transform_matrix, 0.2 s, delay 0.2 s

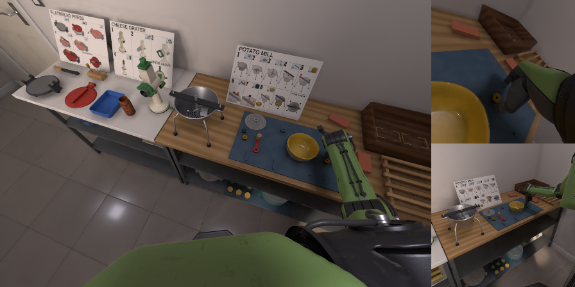R 430 -565 911, 0 0 -100, 6 -100 0, 27, tips 15 18 124, 15 76 125, 6 43 74, -10 40 67. Base. Camera 118 -7 1633, 52 -5 -85, -10 -99 0
matrix: 0.998 0.059 -0.001 0.430 0.059 -0.998 -0.001 -0.565 -0.001 0.000 -1.000 0.911; gripper: 0.027; thumb: 0.015 0.018 0.124; index: 0.015 0.076 0.125; middle: 0.006 0.043 0.074; ring: -0.010 0.040 0.067
base: 0.000 0.000 0.000

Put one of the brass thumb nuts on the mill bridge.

matrix: 0.982 0.190 -0.003 0.430 0.190 -0.982 0.000 -0.566 -0.003 0.000 -1.000 0.885; gripper: 0.028; thumb: 0.015 0.017 0.124
